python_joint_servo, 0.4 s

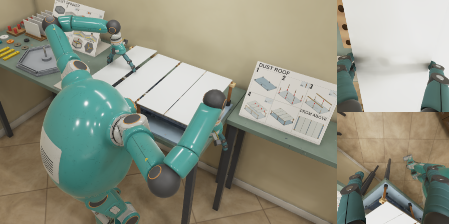R joints 108 134 -66 127 -57 107 45, 216 -442 1135, 0 0 -100, -93 37 0, 126, tips 0 -75 146, 12 74 147, -12 74 147. L joints 77 109 -53 128 -71 80 -29, 355 351 1028, 9 -7 -99, 33 -94 10, 126, tips 0 83 140, 12 -83 140, -12 -83 140. Torso joints 460. Base. Camera -407 -956 2000, 49 58 -65, 78 -62 3
right.servo_j([1.877, 2.341, -1.150, 2.220, -0.995, 1.871, 0.784])
right.gripper.move(0.126)
right.move_thumb(0.000, -0.075, 0.146)
right.move_index(0.012, 0.074, 0.147)
right.move_middle(-0.012, 0.074, 0.147)
left.servo_j([1.352, 1.905, -0.933, 2.227, -1.234, 1.396, -0.510])
left.gripper.move(0.126)
left.move_thumb(0.000, 0.083, 0.140)
left.move_index(0.012, -0.083, 0.140)
left.move_middle(-0.012, -0.083, 0.140)
torso.move(0.460)
base.move(0.000, 0.000, 0.000)

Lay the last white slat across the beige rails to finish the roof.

right.move_index(0.012, 0.074, 0.146)
right.move_middle(-0.012, 0.073, 0.146)
left.servo_j([1.344, 1.909, -0.937, 2.230, -1.240, 1.385, -0.513])
left.move_thumb(0.000, 0.069, 0.146)
left.move_index(0.012, -0.072, 0.145)
left.move_middle(-0.012, -0.074, 0.144)
